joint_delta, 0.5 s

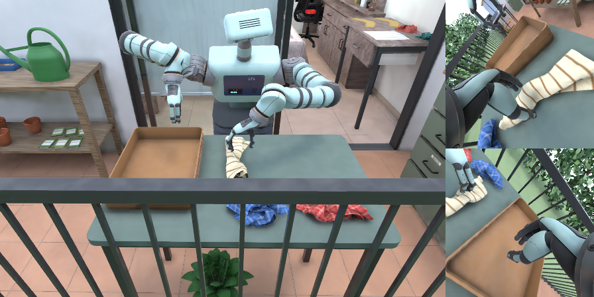R joints 155 86 -113 112 -107 83 -149, 560 -241 976, -10 0 -99, 99 -1 -10, 25, tips 13 21 105, 18 58 105, 3 57 105. L joints 107 42 -60 79 123 -81 1, 618 -20 893, 5 1 -100, -16 99 0, 55, tips 13 -6 104, 18 -73 106, 3 -73 105. Torso joints 83. Base. Camera 1416 -46 1468, -81 -4 -59, -3 100 -2

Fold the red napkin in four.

R471431521474489467563499t500500500i500500500m500501500 L511575491531484507610477t501488499i500508499m500507500
